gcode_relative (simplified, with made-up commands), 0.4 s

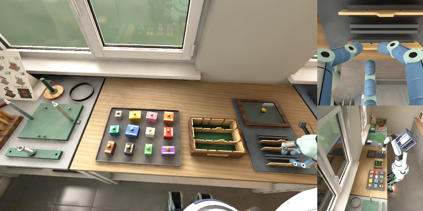R 244 -347 104, 0 0 -100, -50 -86 0, 27, tips 0 -21 147, 18 11 147, -18 11 147. Base. Head 3 54. Camera 46 214 709, 58 3 -81, 5 -100 0

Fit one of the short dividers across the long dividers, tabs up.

G91 G1 X-14.8 Y-27.1 Z-10.7 A0.0 B0.0 C0.0 S26.8
